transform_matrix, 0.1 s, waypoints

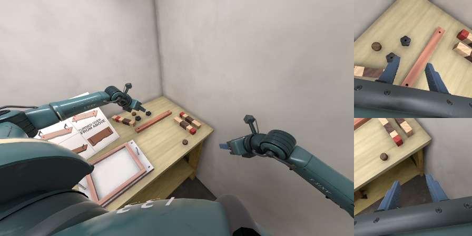R 481 -58 153, 46 42 -78, 67 -74 0, 54. L 557 461 144, 61 -1 -79, -4 -100 -2, 54. Base. Camera 107 32 576, 70 28 -66, 38 -93 0
right matrix: 0.585 0.668 0.461 0.481 0.522 -0.744 0.416 -0.058 0.621 -0.002 -0.784 0.153; gripper: 0.054
left matrix: 0.792 -0.042 0.609 0.557 -0.047 -0.999 -0.008 0.461 0.608 -0.022 -0.793 0.144; gripper: 0.054
base: 0.000 0.000 0.000

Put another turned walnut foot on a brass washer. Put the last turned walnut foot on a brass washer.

right matrix: 0.563 0.686 0.461 0.497 0.528 -0.727 0.439 0.020 0.636 -0.004 -0.771 0.129
left matrix: 0.765 0.151 0.626 0.595 0.096 -0.988 0.122 0.527 0.637 -0.033 -0.770 0.112
